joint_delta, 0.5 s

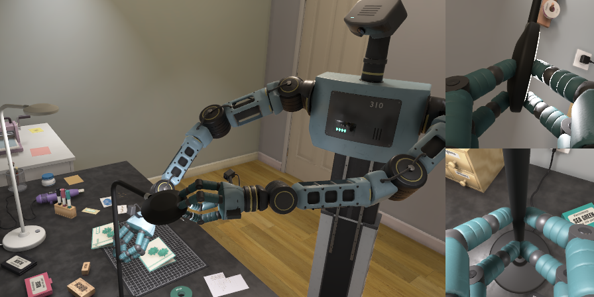R joints 47 59 -80 58 -50 2 -136, 623 -493 219, 81 0 -59, 1 -100 0, 6, tips 19 -13 130, 19 10 131, -19 5 130, -19 -5 130. L joints 62 -15 -69 42 -142 0 -145, 639 -266 476, 60 -80 -5, -31 -17 -94, 8, tips 18 15 130, 19 -9 129, -19 -15 131, -19 9 130. Torso joints 885. Camera 1195 144 878, -81 -46 -36, -51 86 4

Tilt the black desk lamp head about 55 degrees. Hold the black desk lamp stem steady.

R500502497504500498501494t500523488i500465475m500468476r500532476 L510475598519525666624492t501474487i500528482m500538475r500471480
